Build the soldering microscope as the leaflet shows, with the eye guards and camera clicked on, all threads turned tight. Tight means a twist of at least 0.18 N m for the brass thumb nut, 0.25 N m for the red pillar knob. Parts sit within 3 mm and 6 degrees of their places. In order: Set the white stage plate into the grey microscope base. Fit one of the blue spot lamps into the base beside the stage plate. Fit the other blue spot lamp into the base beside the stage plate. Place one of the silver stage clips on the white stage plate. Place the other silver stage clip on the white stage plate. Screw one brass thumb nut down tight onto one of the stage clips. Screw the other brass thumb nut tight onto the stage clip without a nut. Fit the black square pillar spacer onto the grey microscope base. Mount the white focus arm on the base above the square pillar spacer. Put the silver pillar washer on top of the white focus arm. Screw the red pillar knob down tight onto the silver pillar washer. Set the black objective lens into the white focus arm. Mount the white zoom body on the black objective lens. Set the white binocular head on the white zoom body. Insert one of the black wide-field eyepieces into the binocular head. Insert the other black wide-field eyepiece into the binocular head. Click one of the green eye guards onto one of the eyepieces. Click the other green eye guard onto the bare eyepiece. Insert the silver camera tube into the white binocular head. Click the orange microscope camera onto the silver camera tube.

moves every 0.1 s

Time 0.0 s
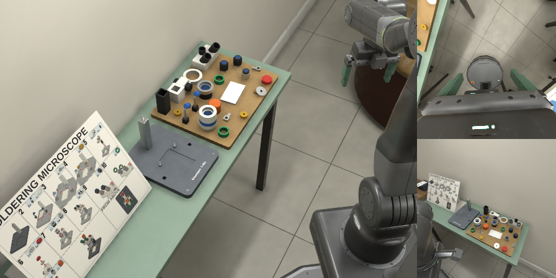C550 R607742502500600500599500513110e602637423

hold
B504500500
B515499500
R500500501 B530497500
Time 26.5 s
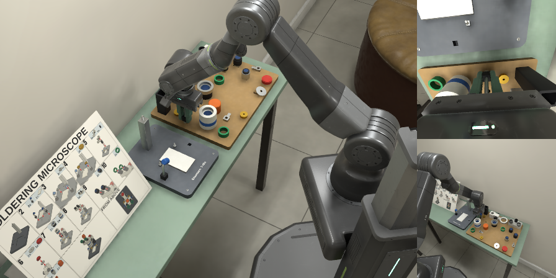C550 R481804525500600500414500551017e526675487

R501479493500519500500
R502485492500529500500
R503493491500536500500
R502498489500539500500
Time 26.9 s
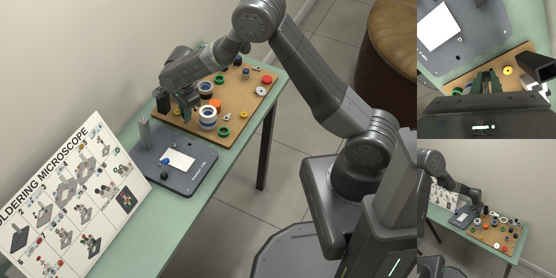C550 R481799521501600500446500584017e529671484

R502498489500539500500
R503498490500539500500
R503498490500539501500
R502498490500539501500
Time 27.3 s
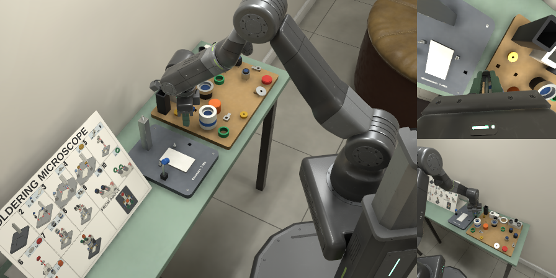C550 R482799517500600500503500600017e530669481

R503499490500540500500
R503499490500540500500
R503498489500539500500
R502498489500539500500
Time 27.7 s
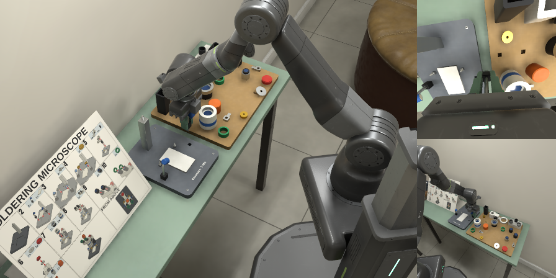C550 R483799512501600500559499581017e530668479

R502498490500539500500
R503498490500540500500
R503498490500540501500
R502499490500539501500
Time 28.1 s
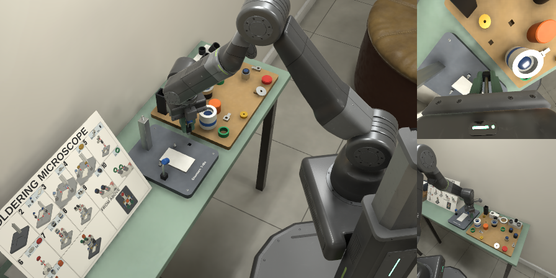C550 R484798508500600500594500533017e531667476

R502498490500539500500
R503498489500539500500
R503499490500539500500
R502500491500537500500
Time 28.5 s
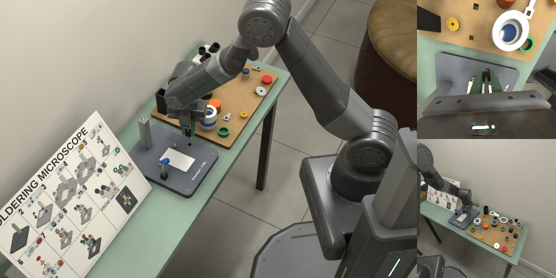C550 R485798504501600500597499475017e531665473

R502502492500532500500
R502508495500520501500
R502512498500508501500
R501509499500502500500
